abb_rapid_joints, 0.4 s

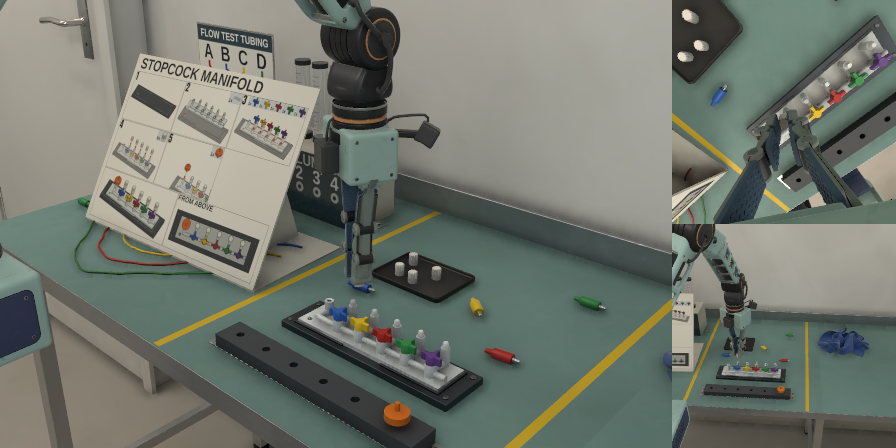R joints 40 35 22 108 -19 41 -159, 462 -181 95, -1 0 -100, -47 -89 0, 12. Torso joints 347. Base. Camera -179 -740 520, 67 62 -40, 68 -73 -1
MoveAbsJ [40.0,34.8,21.9,108.1,-19.2,41.1,-159.1], vmax, fine, tool0;
g_MoveTo 11.8;
Set_torso [347.2];
Set_base [0.0,0.0,0.0];

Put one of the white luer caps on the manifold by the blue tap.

MoveAbsJ [49.9,38.2,34.1,110.1,-31.3,42.0,-169.2], vmax, fine, tool0;
g_MoveTo 0.0;
